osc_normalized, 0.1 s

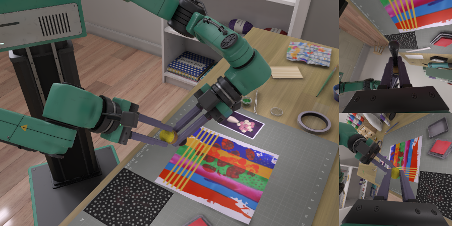R 469 205 171, -2 77 -63, 50 -54 -68, 23. L 452 236 137, 0 -80 -61, 94 22 -28, 12. Camera 957 21 679, -71 29 -65, 38 93 0

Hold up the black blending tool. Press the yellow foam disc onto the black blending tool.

[-0.004, 0.005, -0.002, 0.000, 0.000, 0.000, 0.42, 0.000, 0.000, 0.000, 0.000, 0.000, 0.000, 1.00]
